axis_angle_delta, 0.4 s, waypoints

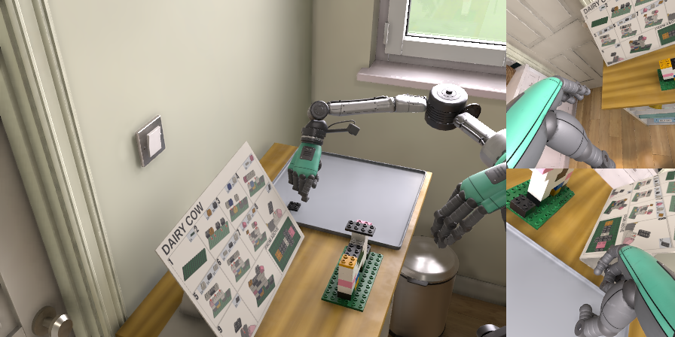R 555 -399 73, 1 0 -100, 40 91 1, 30, tips 16 16 107, 16 78 108, 7 44 74, -10 40 66, -22 39 60. L 349 95 347, 0 0 -100, -100 0 0, 96, tips 15 12 123, 21 -106 124, 4 -106 125, -13 -107 122, -28 -104 102. Base. Camera 691 751 909, 1 -84 -54, -100 2 -5

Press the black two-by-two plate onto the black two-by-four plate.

right position: 4.3 -3.8 -3.3; rotation: -0.52 -0.73 0.44 0.8; gripper: 2.9; thumb: 0.0 0.0 0.0; index: 0.0 0.0 0.0; middle: 0.0 0.0 0.0; ring: 0.0 0.0 0.0; little: 0.0 0.0 0.0
left position: 0.0 0.0 0.0
base: 0.0 0.0 0.0
